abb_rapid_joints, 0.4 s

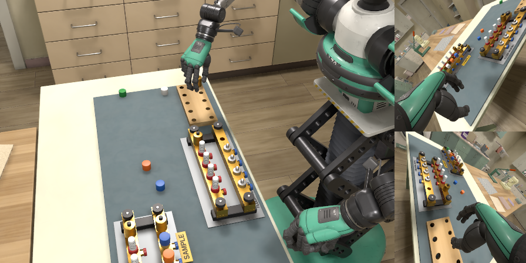R joints 110 92 -114 128 86 -44 -2, 413 -263 137, 1 2 -100, 79 62 2, 43, tips 15 18 125, 24 75 125, 7 76 126, -10 40 66, -21 39 59. L joints 100 102 -97 111 105 -54 -28, 417 418 170, 0 -1 -100, -85 53 0, 42, tips 15 -18 124, 24 -75 126, 6 -75 125, -9 -40 66, -21 -39 60. Torso joints 263. Base. Camera 821 857 945, -26 -72 -65, -94 34 0
T_ROB_R: MoveAbsJ [110.1,91.9,-113.9,128.0,85.7,-44.4,-2.3], vmax, fine, tool0;
T_ROB_R: g_MoveTo 43.0;
T_ROB_R: Set_thumb [15.0,17.6,124.5];
T_ROB_R: Set_index [24.0,75.3,125.4];
T_ROB_R: Set_middle [6.6,75.9,125.6];
T_ROB_R: Set_ring [-9.7,40.3,65.5];
T_ROB_R: Set_little [-21.4,39.2,59.4];
T_ROB_L: MoveAbsJ [100.1,102.1,-96.5,111.5,105.0,-54.2,-27.7], vmax, fine, tool0;
T_ROB_L: g_MoveTo 41.8;
T_ROB_L: Set_thumb [15.3,-18.1,124.4];
T_ROB_L: Set_index [24.0,-74.9,125.5];
T_ROB_L: Set_middle [6.3,-74.9,124.9];
T_ROB_L: Set_ring [-9.5,-40.0,65.6];
T_ROB_L: Set_little [-20.9,-39.3,59.7];
Set_torso [263.0];
Set_base [0.0,0.0,0.0];

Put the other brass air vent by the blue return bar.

T_ROB_R: MoveAbsJ [111.5,106.0,-114.8,122.8,97.7,-49.7,-26.6], vmax, fine, tool0;
T_ROB_R: Set_thumb [15.2,17.0,124.5];
T_ROB_R: Set_index [23.9,75.3,125.3];
T_ROB_R: Set_middle [6.5,76.0,125.5];
T_ROB_R: Set_ring [-9.7,40.3,65.6];
T_ROB_R: Set_little [-20.7,39.1,58.6];
T_ROB_L: MoveAbsJ [100.1,102.0,-96.6,111.5,104.9,-54.2,-27.7], vmax, fine, tool0;
T_ROB_L: g_MoveTo 41.4;
T_ROB_L: Set_thumb [15.1,-18.2,124.4];
T_ROB_L: Set_index [23.4,-74.2,125.5];
T_ROB_L: Set_middle [6.4,-75.1,124.9];
T_ROB_L: Set_ring [-9.5,-40.1,65.7];
T_ROB_L: Set_little [-20.8,-39.3,59.7];
Set_base [-0.1,0.1,0.0];
